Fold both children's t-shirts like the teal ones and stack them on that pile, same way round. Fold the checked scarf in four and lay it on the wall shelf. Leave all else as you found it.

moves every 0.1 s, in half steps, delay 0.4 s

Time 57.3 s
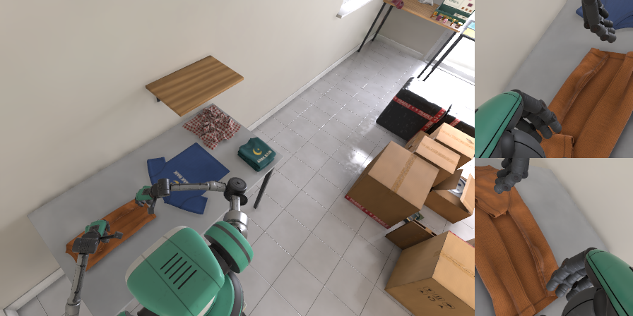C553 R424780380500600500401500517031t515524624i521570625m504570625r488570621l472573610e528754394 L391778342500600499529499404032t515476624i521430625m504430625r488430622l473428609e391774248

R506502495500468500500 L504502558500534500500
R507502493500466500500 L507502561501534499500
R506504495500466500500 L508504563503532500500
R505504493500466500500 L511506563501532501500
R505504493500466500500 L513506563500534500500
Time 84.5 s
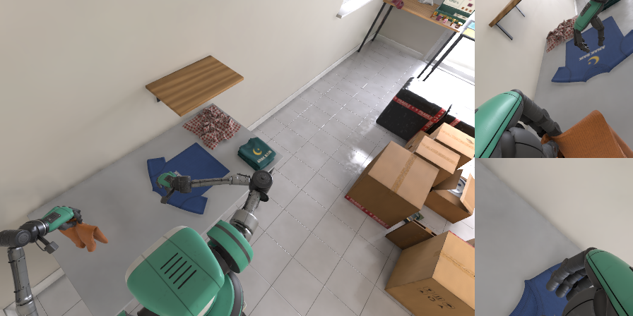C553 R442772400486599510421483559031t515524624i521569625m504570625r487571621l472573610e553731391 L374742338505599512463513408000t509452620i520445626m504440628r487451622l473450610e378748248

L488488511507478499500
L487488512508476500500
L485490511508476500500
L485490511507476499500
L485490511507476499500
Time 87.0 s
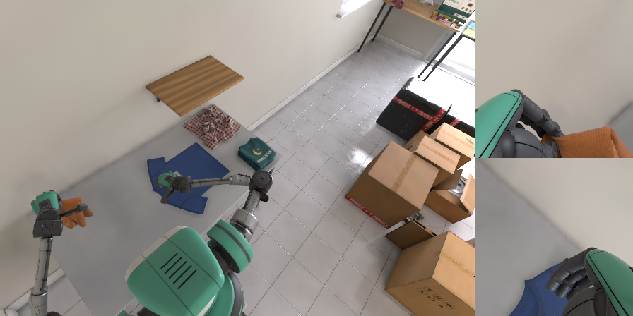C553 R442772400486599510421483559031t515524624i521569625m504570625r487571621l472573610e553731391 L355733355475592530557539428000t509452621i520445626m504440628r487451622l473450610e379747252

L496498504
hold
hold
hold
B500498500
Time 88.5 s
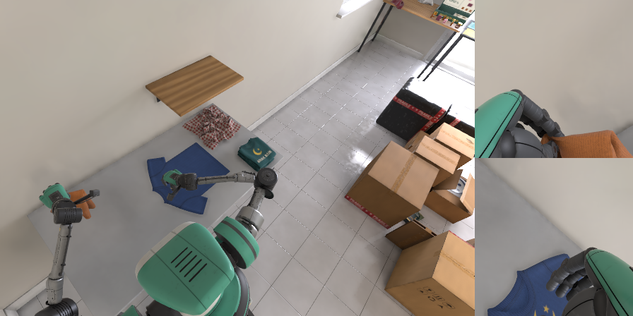C553 R450772405487599510421483559031t515524624i521569625m504570625r487571621l472573610e561731397 L359733364468590528568543440000t509452621i520445626m504440628r487451622l473450610e387746264

B491465500
B490462500
B490460500
B490457500
B489455501
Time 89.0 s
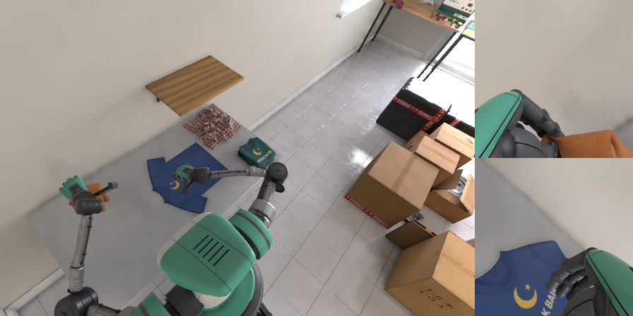C553 R464772414487599510421483559031t515524624i521569625m504570625r487571621l472573610e575731406 L373733373468591528568542440000t509452621i520445626m504440628r487451622l473450610e402746273

B488453501
B487451500
B487450500
B487448500
B487446500
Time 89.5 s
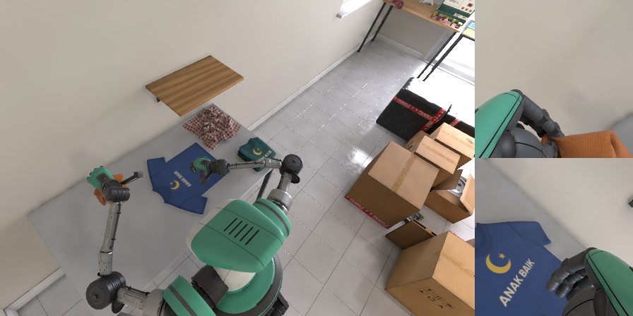C553 R482772427487599510421484558031t515524624i521569625m504570625r487571621l472573610e591731417 L391733386468591528568542440000t509452621i520445626m504440628r487451622l473450610e417746284

B486445500
B486444500
B486443500
B485442500
R500500500 B485441500
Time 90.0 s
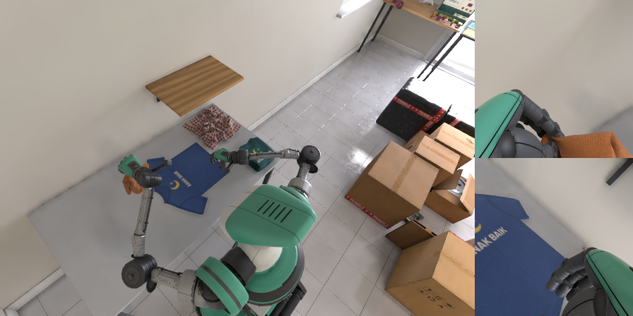C553 R509772445487599510421483558031t515524624i521569625m504570625r487571621l472573610e620731437 L418733404468591528568542440000t509452621i520445626m504440628r487451622l473450610e447746304

B485441500
B485441500
B485440500
B485440501
B485441501
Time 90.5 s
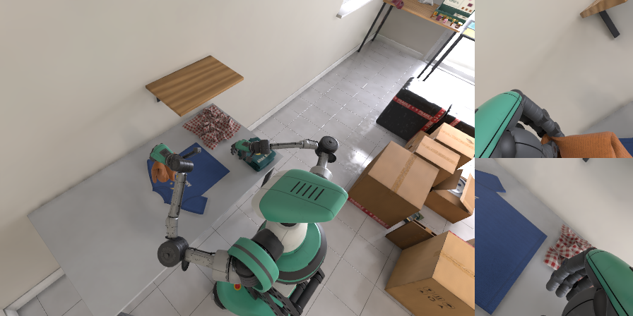C553 R536772464486599510421483558031t515524624i521569625m504570625r487571621l472573610e648731456 L446733422468590528568543440000t509452621i520445626m504440628r487451622l473450610e474746322

B485442500
B486442500
B486442500
B486443500
B486445500
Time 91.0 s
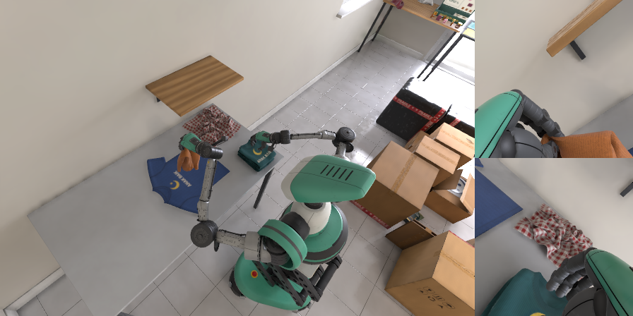C553 R564772482486599509420483558031t515524624i521569625m504570625r487571621l472573610e675731475 L473733441468590528568543440000t509452621i520445626m504440628r487451622l473450610e502746341

B486447500
B486448500
B487449500
B488451500
B488453500
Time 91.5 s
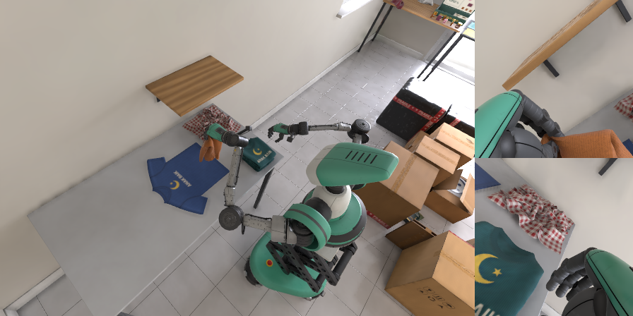C553 R588772499486599509420483558031t515524624i521569625m504570625r487571621l472573610e696731489 L497733458468590528568543440000t509452621i520445626m504440628r487451622l473450610e523746356

B489455500
B489457500
B490460500
B491462500
B491465500
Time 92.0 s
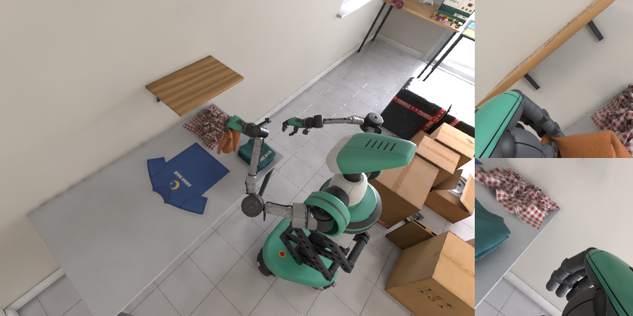C553 R613772516486599509420483558031t515524624i521569625m504570625r487571621l472573610e724731508 L522733475468590528568543440000t509452621i520445626m504440628r487451622l473450610e551746374

B491467501
B492470500
B494473500
B494476500
B495479500
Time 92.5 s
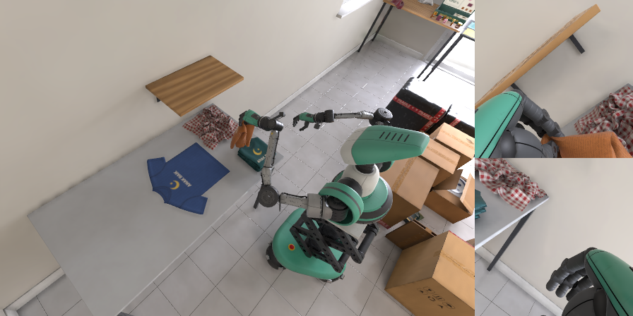C553 R629772527486599509420483558031t515524624i521569625m504570625r487571621l472573610e738731518 L538733485468591528568542440000t509452621i520445626m504440628r487451622l473450610e565746384

B496482500
B496486500
B497489500
B498492500
B499495500
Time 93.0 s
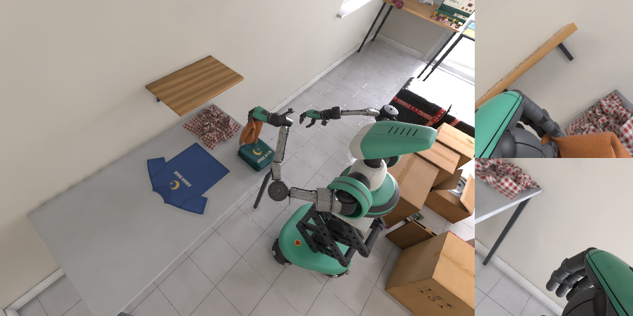C553 R641772535486599509420483558031t515524624i521569625m504570625r487571621l472573610e752731527 L550733494468590528568543440000t509452621i520445626m504440628r487451622l473450610e579746394

hold
hold
hold
hold
hold
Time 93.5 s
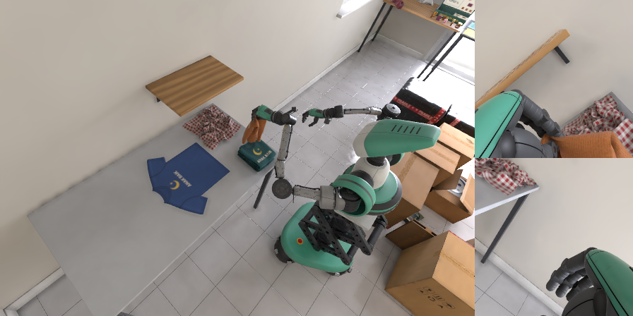C553 R644772537486599509420483558031t515524624i521569625m504570625r487571621l472573610e755731529 L554733496468590528568543440000t509452621i520445626m504440628r487451622l473450610e582746396

hold
hold
hold
hold
hold
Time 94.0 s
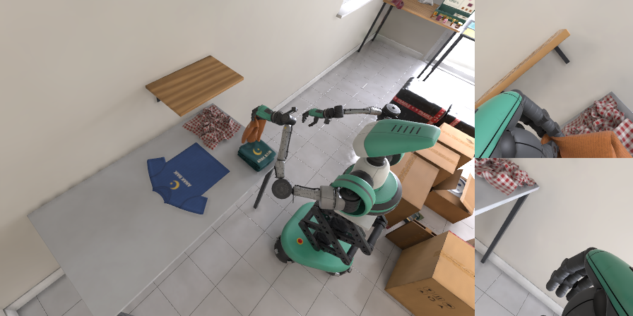C553 R644772537486599510420483558031t515524624i521569625m504570625r487571621l472573610e755731529 L553733496468590528568543440000t509452621i520445626m504440628r487451622l473450610e582746396

hold
hold
hold
hold
hold
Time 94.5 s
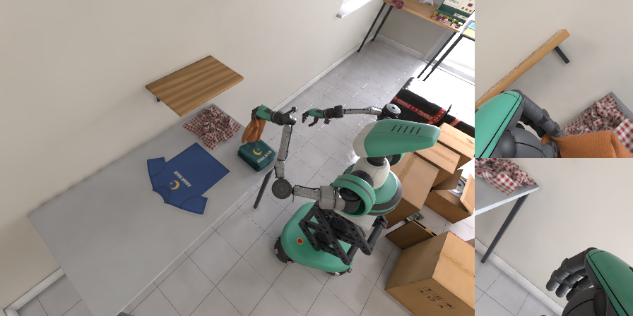C553 R644772537486599510420483558031t515524624i521569625m504570625r487571621l472573610e755731529 L553733496468590528568543440000t509452621i520445626m504440628r487451622l473450610e582746396

hold
hold
hold
hold
L487498509
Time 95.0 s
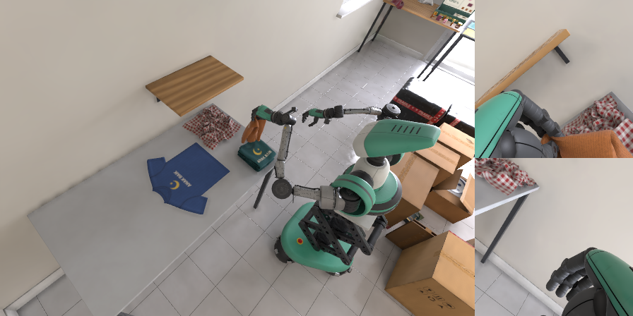C553 R644772537486599510420483558031t515524624i521569625m504570625r487571621l472573610e755731529 L553733496468590528568543440000t509452621i520445626m504440628r487451622l473450610e582746396

L472500517
L459500526
L453500531
L456502529
L462504523
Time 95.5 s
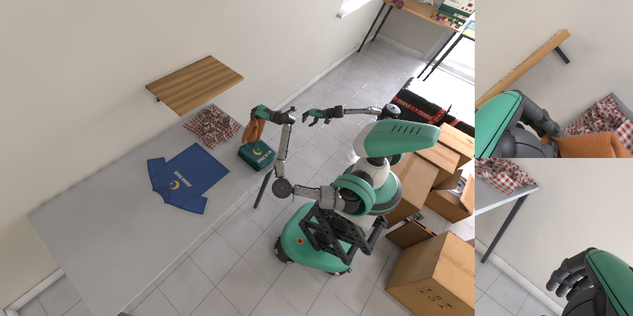C553 R644772537486599510420483558031t515524624i521569625m504570625r487571621l472573610e755731529 L551733497468591528568543440000t509452621i520445626m504440628r487451622l473450610e582746396

L471502515
L482506510
L493514504503500503500
L500524497503500503500
L505536493504500504500
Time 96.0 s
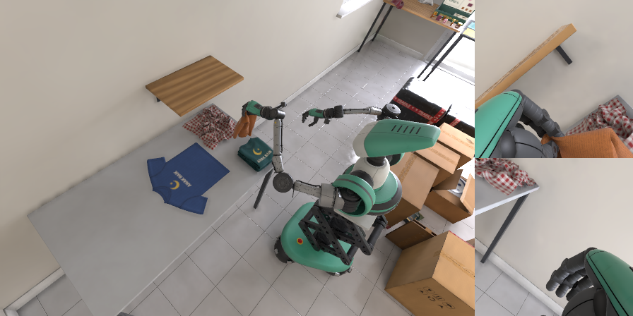C553 R644772537486599510420483558031t515524624i521569625m504570625r487571621l472573610e755731529 L540734504468591528568542440000t509452621i520445626m504440628r487451622l473450610e583743403

L509544492505500506500
L512546489505500506500
L513542488504500504500e499526469
L516538488503500503500
L516538485503500503500
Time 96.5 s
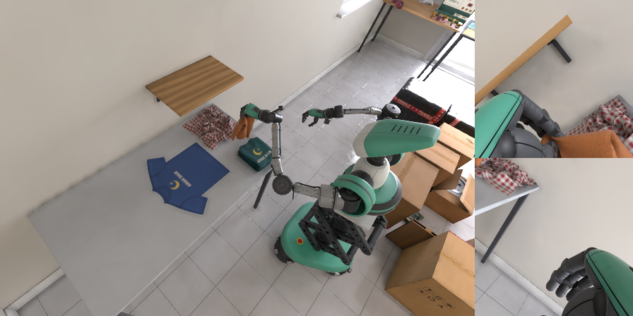C553 R644772537486599510420483558031t515524624i521569625m504570625r487571621l472573610e755731529 L539740505466589530567545441000t509452621i520445626m504440628r487451622l473450610e584747401

L518538484504500504500
L519536483504500504500
L521536481503500503500
L521536481503500503500
L521534481504500504500
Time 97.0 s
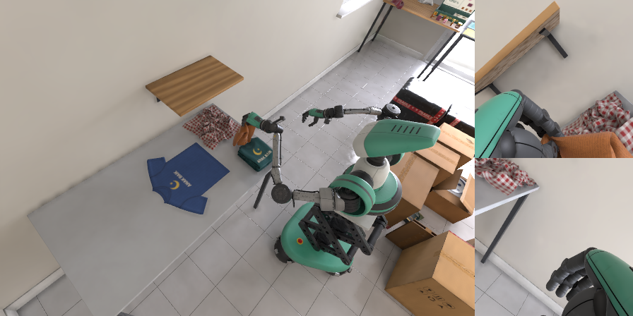C553 R644772537486599509420483558031t515524624i521569625m504570625r487571621l472573610e755731529 L543753501462586534564551443000t509452621i520445626m504440628r487451622l473450610e584756391

L522534480504500504500
L522534480503500503500
L522532480503500503500e507512469
L524532479503500503500e506512468
L527530479504500504500e509514471
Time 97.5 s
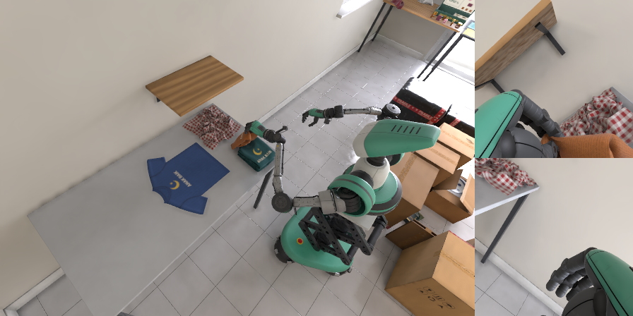C553 R644772537486599509420483558031t515524624i521569625m504570625r487571621l472573610e755731529 L549761496459583537562555445000t509452621i520445626m504440628r487451622l473450610e586762385

L527532479504500504500
L525528477504500504500
L527528479503500503500
L527526479503500503500
L527524476
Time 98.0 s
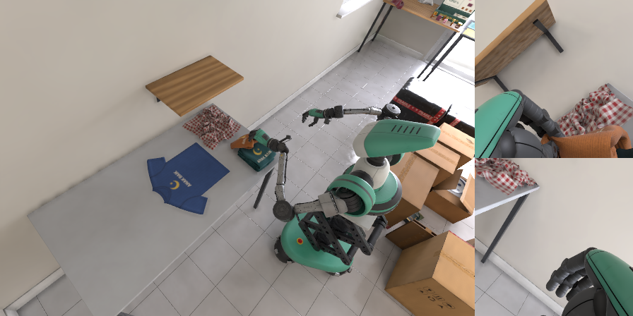C553 R644772537486599509420483558031t515524624i521569625m504570625r487571621l472573610e755731529 L555770491455580539560559447000t509452621i520445626m504440628r487451622l473450610e588766376

L528524475501500501500
L528522475
L530522476501500501500
L525518480e505502479
L518512487501500501500e504498486
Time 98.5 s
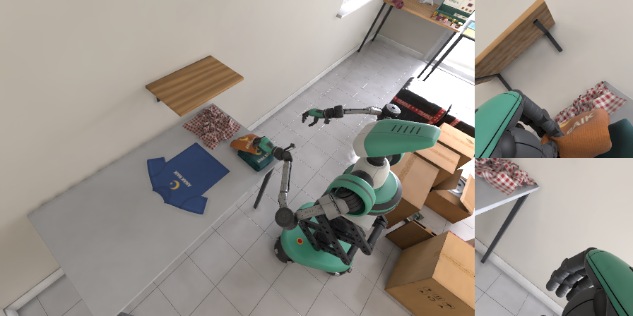C553 R644772537486599509420483558031t515524624i521569625m504570625r487571621l472573610e755731529 L562777484453578541559562448000t509452621i520445626m504440628r487451622l473450610e591770368

L509504492
hold
hold
hold
hold
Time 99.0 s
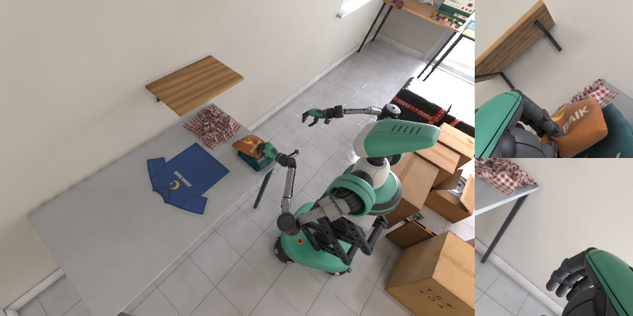C553 R644772537486599510420483558031t515524624i521569625m504570625r487571621l472573610e755731529 L569782479452577543557564449000t509452621i520445626m504440628r487450622l473450610e594771361

L500500500
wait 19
L504502496
L510504494
L518504490
L521504487
L522506486
L521508484500498500500
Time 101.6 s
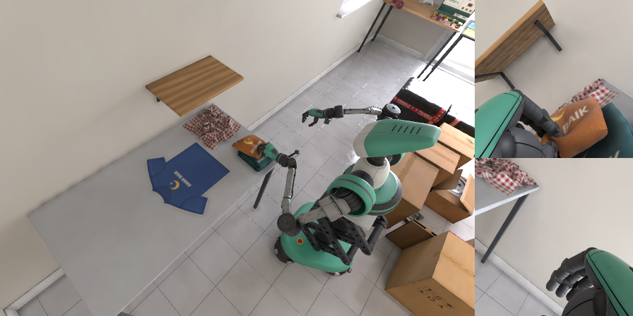C553 R644772537486599510420483558031t515524624i521569625m504570625r487571621l472573610e755731529 L569782479452577543558564449000t509452621i520445626m504440628r487450622l473450610e594771361

L521508484
L521508484
L524508484
L521508484
L518508487500500500500r501507497
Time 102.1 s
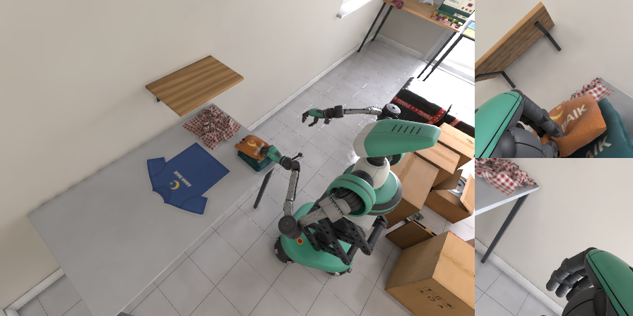C553 R644772537486599510420483558031t515524624i521569625m504570625r487571621l472573610e755731529 L575784475452577542558564450000t509452621i520445626m504440628r487450623l473450610e596772358

L513508491
hold
hold
L500506500499500499500
hold
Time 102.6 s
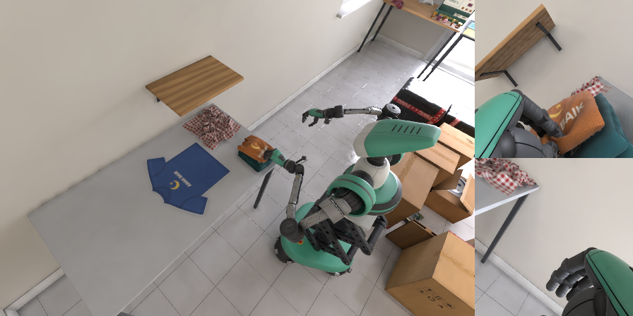C553 R644772537486599510420483558031t515524624i521569625m504570625r487571621l472573610e755731529 L580785471451576543557565450000t509452621i520445626m504440628r487450623l473450610e598773355

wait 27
L499500499497502497500
L499496499495504494500
L499492501495506491500
L499488501494508490500
L504492499493512493500e485474492
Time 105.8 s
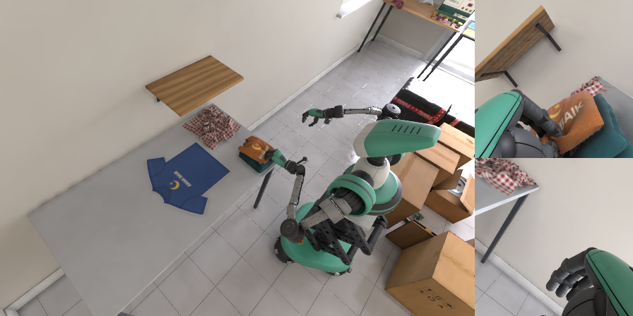C553 R644772537486599510420483558031t515524624i521569625m504570625r487571621l472573610e755731529 L580785471451576542557565449000t509452621i520445626m504440628r487450623l473450610e597772354

L510496496496512496500
L514500495497512497500
L519502491497512497500
L519504491497512497500
L516504494499508499500
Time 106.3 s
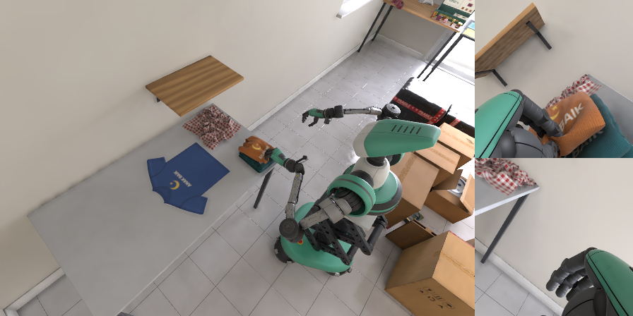C553 R644772537486599510420483558031t515524624i521569625m504570625r487571621l472573610e755731529 L581784471459581541557558442000t509452621i520445626m504440628r487452622l473450610e595768353

hold
hold
hold
Lt509478489i499519491m501516492r501502499l500499500
L501500499499500499500t507490496i500511495m500511494r500497500l499496500
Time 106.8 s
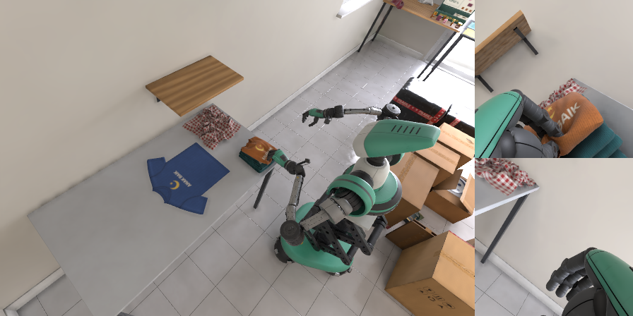C553 R644772537486599510420483558031t515524624i521569625m504570625r487571621l472573610e755731529 L585784469465583543552556435000t509452621i520445626m504440628r487453622l473450610e594764349

L503500500t506508502i499499498m500503496r500489501l500491500
L501498501499500499500t505511503i497497500m500503497r500493500
L501498499t506518504i498491500m501498497r501487500l499490500
L501496499499500499500t505512503i499495500m500499499r501492499l500495500
L501496499497500497500t502513501i499490500m500492499r500490500l501493500
L503496497t500502500i500497500m500497500r500497500l501496500
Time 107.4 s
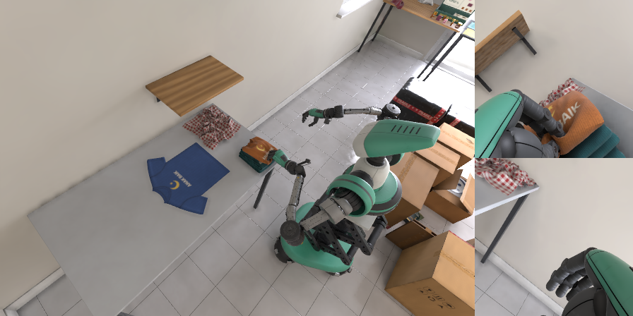C553 R644772537486599510420483558031t515524624i521569625m504570625r487571621l472573610e755731529 L586784469465584543552555435000t510453621i522446625m503440627r487449622l472447609e594764349

L506496495496500496500t499504499i501494500m500493500r499494500l500492500
L510494491493498493500t499500500i501498500m500497501r500498500l500496500
L515492484489496491500t499504500i500496500m500495501r500495500l500494500
L520492480488496489500l500497500
L517490483488496489500i500497500r500497500l500497500
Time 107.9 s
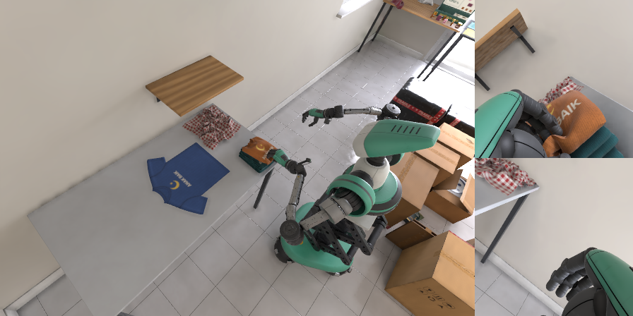C553 R644772537486599510420483558031t515524624i521569625m504570625r487571621l472573610e755731529 L587784468467585541553552434022t516472625i520435625m504436624r488435621l473435610e594763349

L509488489488496489500
L502482493487496488500t500501500i500499500
L500476494487494488500
L500470494488494489500
L498464494488496489500
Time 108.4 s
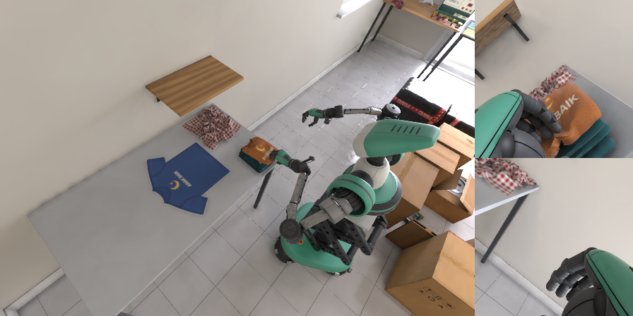C553 R644772537486599510420483558031t515524624i521569625m504570625r487571621l472573610e755731529 L591782464474591531560540431030t515476624i521430625m504431625r488430621l473428610e592762351

L496460493488496489500e484482527
L496458493489496491500e483482529
L496464496491496492500
L496474498493498493500
L497482500
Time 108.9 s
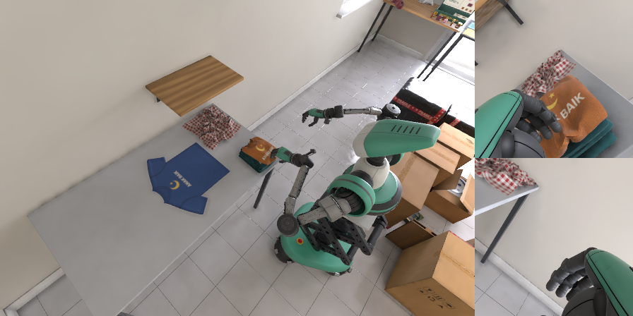C553 R644772537486599510420483558031t515524624i521569625m504570625r487571621l472573610e755731529 L591775462482596520566527430031t515476624i521430625m504430625r488430621l473428610e589761357

hold
hold
hold
hold
B499508500
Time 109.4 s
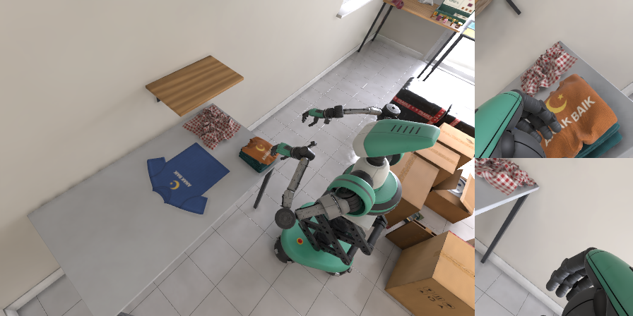C553 R644772537486599510420483558031t515524624i521569625m504570625r487571621l472573610e755731529 L590767461489599513569517430031t515476624i521430625m504430625r488430621l473428610e586758363

B498521500
L496500493 B498534500
B497544500
B496549500
B496548500
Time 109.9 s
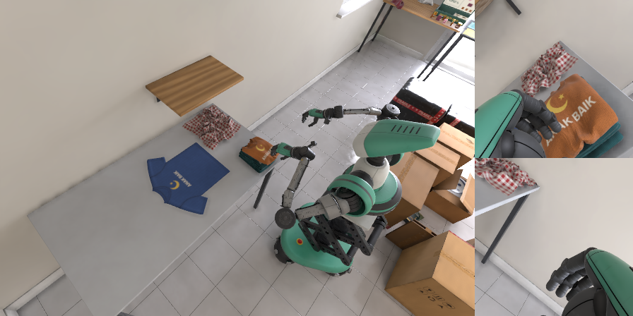C553 R643772536486599509420483558031t515524624i521569625m504570625r487571621l472573610e755731529 L590767460488599512569517430031t515476624i521430625m504430625r488430621l473428610e585758362

B497541500
B498531500
B499518500
hold
hold
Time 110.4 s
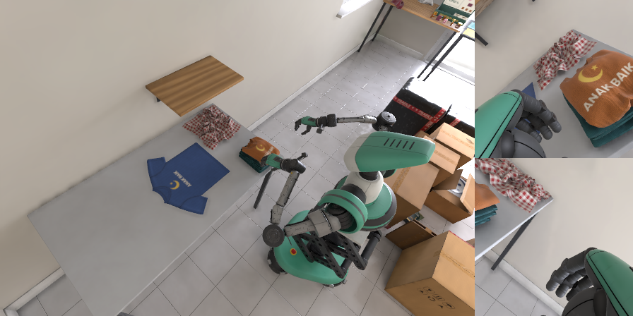C553 R628772515487599510420483558031t515524624i521569625m504570625r487571621l472573610e741731510 L574767439489598513569517430031t515476624i521430625m504430625r488430621l473428610e571758344

hold
hold
hold
hold
hold
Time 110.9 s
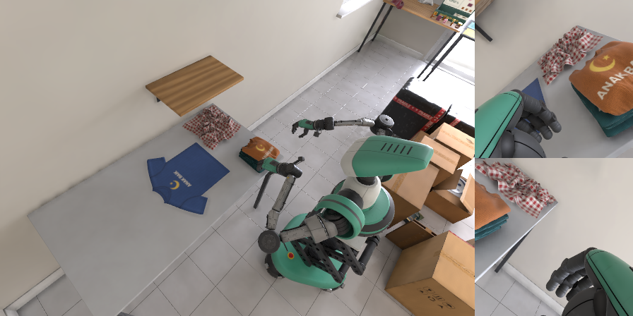C553 R624772511486599509420483558031t515524624i521569625m504570625r487571621l472573610e735731503 L570767435488598513569517430031t515476624i521430625m504430625r488430621l473428610e566758336

hold
hold
hold
R497498497501494501500i500501500
R495498494500488503500t500499500m500501500r500501500l500501500
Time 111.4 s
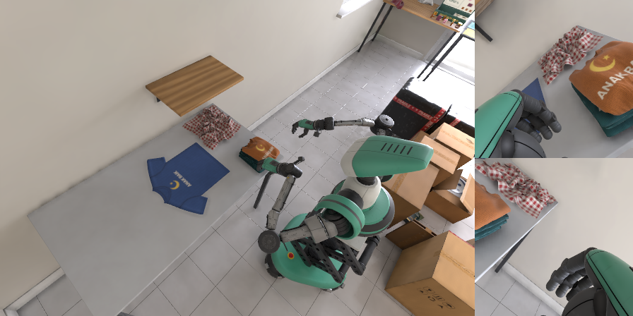C553 R624772511486599510420483558031t515524624i521569625m504570625r487571621l472573610e735731503 L570767434488598513569517430031t515476624i521430625m504430625r488430621l473428610e566758337

R494500490501480504500i500501500
R491500487502474506500t500498500i500501500m500502500r500501500
R490500485501472507500i500501500
R489498488501472507500i500502500r500501500l500501500
R489498488501472507500i500501500
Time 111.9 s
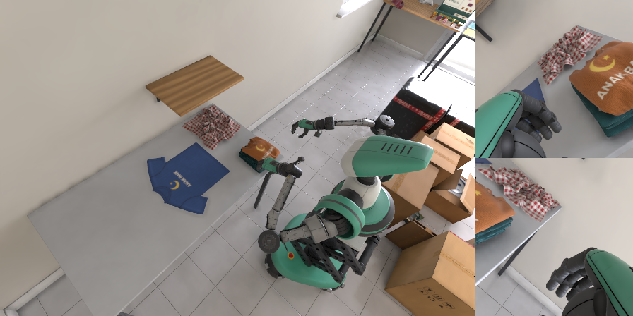C553 R623772510485598509417482553032t515523624i521570625m504570625r487571621l472573610e736731503 L570767434488598513569517430031t515476624i521430625m504430625r488430621l473428610e566758337

R489500488500472506500t500499500i500501500m500501500r500501500l500502500
R490500485500472506500r500501500
R490500485501472507500t500498500i500501500m500502500r500502500
R489500488501472507500i500501500r500501500
R489500488502472506500i500502500r500501500l500501500
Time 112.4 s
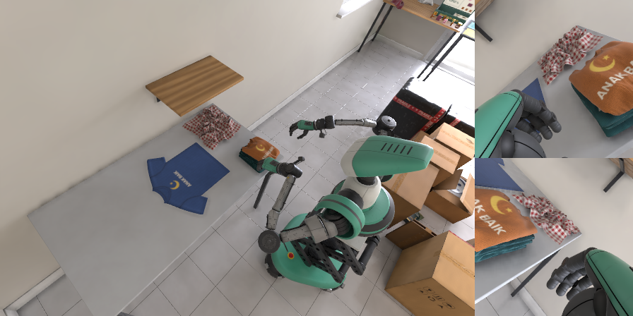C553 R620772506477597505407477529035t515522624i521572625m504572625r487572622l472574610e739732502 L570767434488598513569517430031t515476624i521430625m504430625r488430621l473428610e566758337

R489500488502472506500
R488500487501472507500t501499500m500501500r500501500l500502500
R489498488501472507500r500501500
R489498488502472506500t500498500i500501500r500501500
R491500490501476504500t500499500r500501500
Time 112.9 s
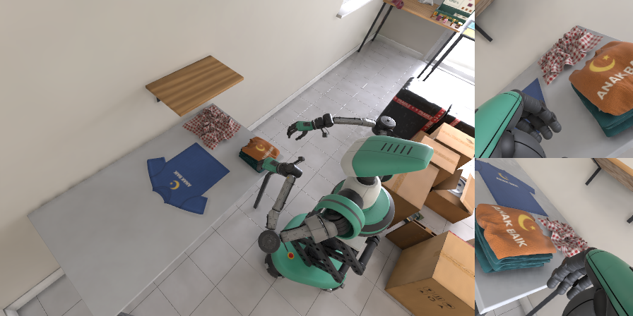C553 R617772502471596499404471503039t514520624i521574625m504574625r487574622l472576610e738732502 L570767434488598513569517430031t515476624i521430625m504430625r488430621l473428610e566758337

R493500493500484503500
R497500497500492503500
hold
hold
hold
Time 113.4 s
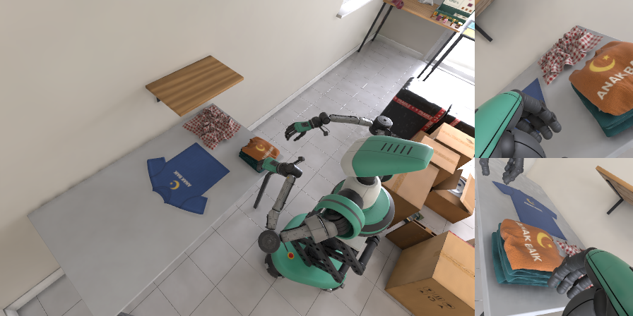C553 R614772499467594493408466480041t515519624i521575625m504575625r487575622l472577610e735733503 L570767434488598513569517430031t515476624i521430625m504430625r488430621l473428610e566758337

R491498490500506500500 L505500512501504501500t500501500m500499500r500499500l500499500
R482500476500512500500 L508500525503508503500t500503500i500498500m500497500r500498500l500497500
R472500466500520497500 L512502538504514504500r500498500
R466500458500526497500e468492512 L514504546507518505500i500498500r500498500
R463498455500526500500e464494513 L514504549507518505500t500502500i500498500m500498500r500498500l500498500
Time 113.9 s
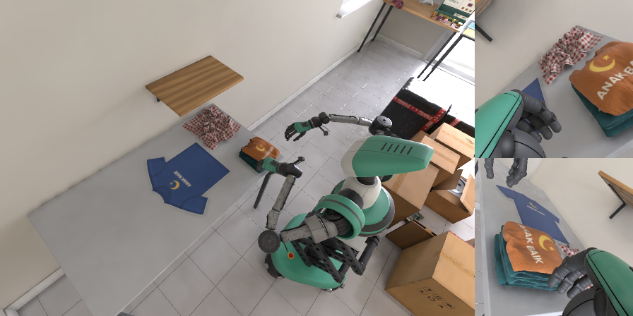C553 R613772498466594492408466479041t515519624i521575625m504575625r487576622l472577610e734734504 L571767435488598513568518429031t515476624i521430625m504430626r488429621l473428610e566758337

R463498458500526500500e459500515 L513506548505518506500t500502500i500498500m500498500r500498500
R465500461500528500500 L509508546508520506500t500503500i500497500m500498500r500497500l500498500
R467502465501530501500 L506514543508520506500t500502500i500498500m500498500r500498500
R465510470501528501500 L505524539510518505500
R466518474500526500500 L502532536510518505500
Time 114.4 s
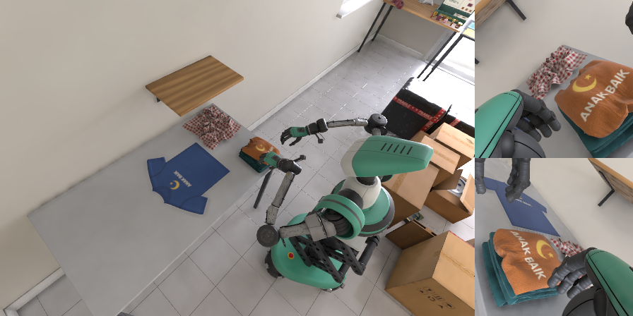C553 R604772489467594499406467498041t515519624i521575625m504575625r487576622l472577610e728733506 L574768446487597519557523421037t515479624i521427625m504427626r488427621l473424610e566761343

R473522481500522500500 L500534527508516503500
R481518488500516500500 L500528518505510503500
R490510495 L502514509504504502500
R499502499501502501500 L500502503
hold
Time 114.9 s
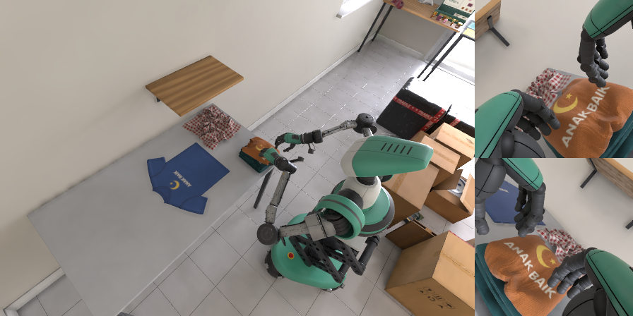C553 R595775481468594508408467521041t515519624i521575625m504575625r487576622l472577610e712737509 L575774458486595529541532415042t515481624i521425625m504425626r488424621l473423610e567765346

hold
R499506501 L499506499
R497514500 L500512500
R497520500 L499520501
R499526501 L499524501500502500500
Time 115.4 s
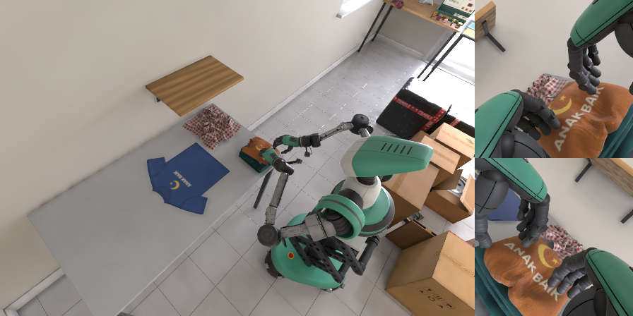C553 R593777480467594510410466526041t515519624i521575625m504575625r487576622l472577610e707739509 L575777460486594531538534414042t515481624i521425625m504425626r488424621l473423610e568767345

R497530503e499506499 L497528500
R496528501499500501500 L497528500
R497520500 L499522501
R500518500 L499516501
L500508500
